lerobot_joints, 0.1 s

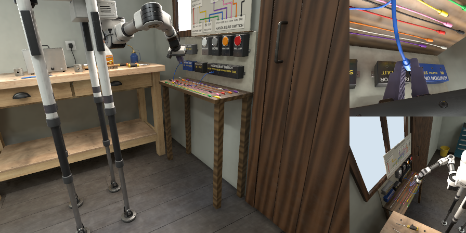R joints 82 103 -94 137 78 -40 29, 679 2 932, 53 37 -76, -57 82 1, 10. Torso joints 617. Base. Camera -112 -1271 1061, 46 82 -33, 86 -50 -5
{"j1.pos": 82.1, "j2.pos": 103.2, "j3.pos": -94.3, "j4.pos": 136.7, "j5.pos": 77.8, "j6.pos": -40.0, "j7.pos": 28.8, "grip.pos": 9, "t1.pos": 617.1, "forward.pos": 0.0, "left.pos": 0.0, "turn_left.pos": 0.0}

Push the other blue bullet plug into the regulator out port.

{"j1.pos": 75.1, "j2.pos": 100.2, "j3.pos": -96.3, "j4.pos": 134.7, "j5.pos": 63.7, "j6.pos": -46.9, "j7.pos": 48.2, "grip.pos": 0, "t1.pos": 617.1, "forward.pos": -0.1, "left.pos": 0.0, "turn_left.pos": 0.0}
